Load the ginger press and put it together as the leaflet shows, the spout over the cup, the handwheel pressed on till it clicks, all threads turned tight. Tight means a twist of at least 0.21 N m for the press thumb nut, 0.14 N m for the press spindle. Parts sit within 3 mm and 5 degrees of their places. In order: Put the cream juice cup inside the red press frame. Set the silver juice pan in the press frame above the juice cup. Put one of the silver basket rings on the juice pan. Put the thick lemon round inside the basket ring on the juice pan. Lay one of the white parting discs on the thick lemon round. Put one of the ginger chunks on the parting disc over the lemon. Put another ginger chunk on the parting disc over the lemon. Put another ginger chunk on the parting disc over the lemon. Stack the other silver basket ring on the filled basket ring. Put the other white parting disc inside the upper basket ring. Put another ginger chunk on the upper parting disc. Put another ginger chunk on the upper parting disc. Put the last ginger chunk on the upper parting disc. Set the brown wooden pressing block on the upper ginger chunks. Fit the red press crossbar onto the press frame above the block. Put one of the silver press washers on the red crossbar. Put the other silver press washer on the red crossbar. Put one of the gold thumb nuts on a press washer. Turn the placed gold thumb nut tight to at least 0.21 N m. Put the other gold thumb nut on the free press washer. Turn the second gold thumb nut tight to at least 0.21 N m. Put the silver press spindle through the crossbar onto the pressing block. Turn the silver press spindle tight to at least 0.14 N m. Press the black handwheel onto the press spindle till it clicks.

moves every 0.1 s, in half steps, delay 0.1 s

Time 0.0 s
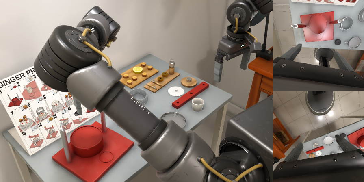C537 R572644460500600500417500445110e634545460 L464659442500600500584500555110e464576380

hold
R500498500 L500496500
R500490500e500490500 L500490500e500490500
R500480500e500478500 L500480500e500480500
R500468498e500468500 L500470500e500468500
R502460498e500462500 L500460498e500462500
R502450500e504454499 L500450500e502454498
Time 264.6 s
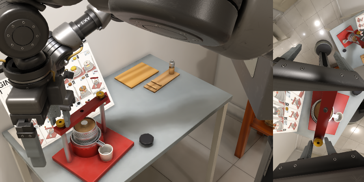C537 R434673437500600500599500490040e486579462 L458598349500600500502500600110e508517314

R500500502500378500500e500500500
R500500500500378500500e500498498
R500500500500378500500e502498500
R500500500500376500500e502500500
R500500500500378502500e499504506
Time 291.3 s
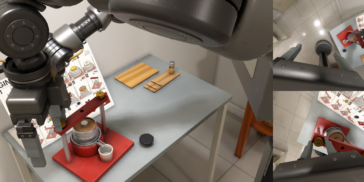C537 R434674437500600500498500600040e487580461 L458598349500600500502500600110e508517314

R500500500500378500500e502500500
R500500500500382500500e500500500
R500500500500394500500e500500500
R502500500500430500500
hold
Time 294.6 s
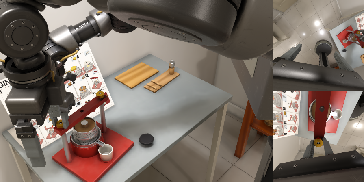C537 R433674437500600500592500462029e488585458 L457599349500600500502500600110e508517314

hold
hold
hold
R502498500500512500500e500498502
R502498500500526500500e499496506
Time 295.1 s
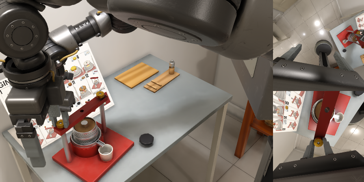C537 R433674437500600500598500482029e488585458 L457598349500600500502500600110e508517314

R502498500500536500500
R502498500500536500500e500500500
R502498500500524500500
hold
R502498500500504500500
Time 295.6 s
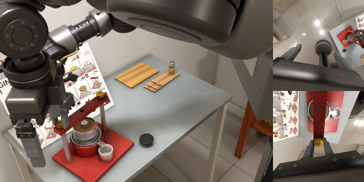C537 R433674437500600500592500461029e488585458 L457598349500600500502500600110e508517314

hold
hold
R502498500500512500500
R502498500500522500500e500500500
R502498500500520500500
hold
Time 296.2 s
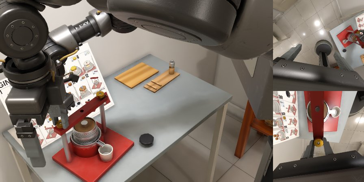C537 R433674437500600500589500454029e488585458 L457598349500600500502500600110e508517314

hold
hold
hold
R502500500500512500500
R502500500500524500500e500500500
R502500500500530500500e500500502
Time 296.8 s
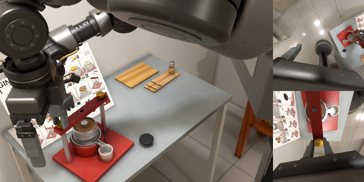C537 R433674437500600500585500447029e488585458 L457598349500600500502500600110e508517314

R500500500500530500500e500498500
hold
R500500498500508500500
hold
hold
R500498500500512500500
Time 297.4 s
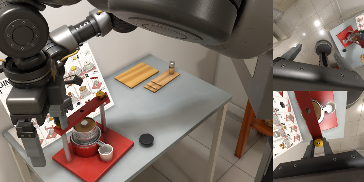C537 R433674437500600500575500434027e488585458 L458598349500600500502500600110e508517314

R500498500500522500500e500500502
R500498500500528500500
R502498500500528500500
R502498500500520500500
hold
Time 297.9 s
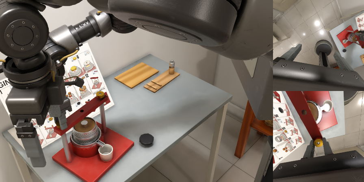C537 R433674437500600500565500424027e488585458 L457598349500600500502500600110e508517314

hold
hold
hold
R500500500500502500515
hold
hold
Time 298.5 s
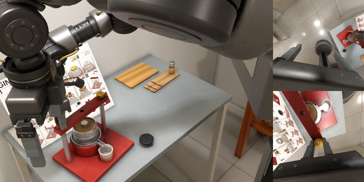C537 R433674437500600500562500422027e489585458 L458598349500600500502500600110e508517314

hold
R500500500
hold
R502488500e493482519
R502468500e486462532
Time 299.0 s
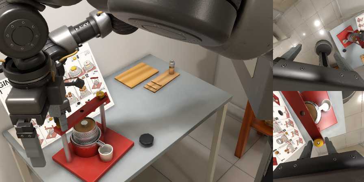C537 R433674437500600500561500421042e489586457 L457598349500600500502500600110e508517314

R511458516500498500500e474448569
R530464540500492500500
R544472564500488500500
R557480583498484500500
R567488595498482498504
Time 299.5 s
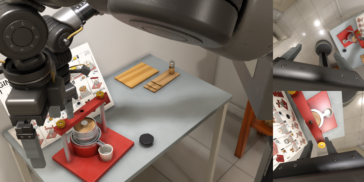C537 R439666445499600501566501425042e484576477 L457599349500600500502500600110e508517314

R573496598498480498500
R575500598500480498500e523486630
R575500598500480498500e528486620
R573500598500482498500e535486614
R572500600500482498500
